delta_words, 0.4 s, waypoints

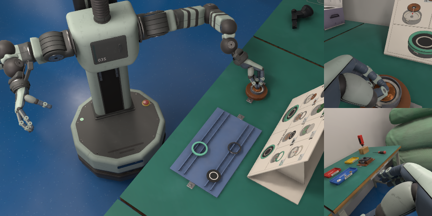R -413 1090 791, 79 45 -41, -44 -5 -90, 81, tips 13 -10 103, 18 89 104, 3 90 105, -11 90 102. L 379 1273 1074, 11 65 -75, -99 -2 -16, 0, tips 14 -36 101, 14 -44 102, 6 -37 61, -8 -34 54. Base. Camera 2089, -1 80 60, 100 1 0

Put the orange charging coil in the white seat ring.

R right 0 tipaway 0 L left 2 near 1 open 5t499510503i499492503m500500501r500500501 B500500500
